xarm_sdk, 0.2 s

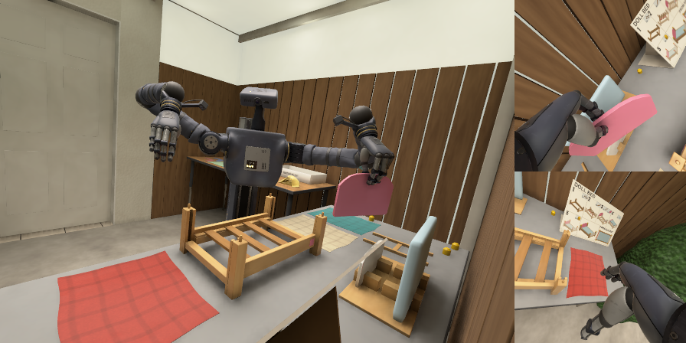R 443 -360 293, 0 0 -100, 100 0 0, 96, tips 15 -12 123, 21 106 124, 4 106 125, -13 107 122, -28 104 102. L 605 231 295, 0 0 -100, -100 -7 0, 1, tips 15 -38 124, 22 -55 125, 6 -54 125, -10 -43 56, -22 -42 51. Base. Camera 1195 -282 390, -95 26 -16, 24 96 13
right.set_servo_cartesian([443.1, -360.5, 292.8, -180.0, 0.0, 90.0])
right.set_gripper_position(850)
right.move_thumb(14.9, -12.0, 123.1)
right.move_index(21.1, 105.6, 124.2)
right.move_middle(3.9, 106.3, 125.3)
right.move_ring(-12.5, 106.7, 121.6)
right.move_little(-28.2, 104.4, 102.2)
left.set_servo_cartesian([605.5, 230.7, 295.2, 180.0, 0.1, -86.1])
left.set_gripper_position(12)
left.move_thumb(14.9, -38.1, 123.7)
left.move_index(21.6, -55.0, 125.4)
left.move_middle(5.7, -54.0, 125.0)
left.move_ring(-10.2, -42.8, 56.2)
left.move_little(-22.0, -42.1, 50.9)
base.move(0.0, 0.0, 0.0)

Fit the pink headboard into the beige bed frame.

right.set_servo_cartesian([443.0, -360.4, 292.8, -180.0, 0.0, 90.0])
left.set_servo_cartesian([583.1, 215.3, 296.3, 180.0, 0.2, -93.8])
left.set_gripper_position(0)
left.move_thumb(19.1, -76.1, 101.8)
left.move_index(19.4, -34.0, 115.4)
left.move_middle(4.5, -34.2, 112.9)
left.move_ring(-10.5, -42.3, 56.0)
left.move_little(-21.5, -41.7, 51.2)
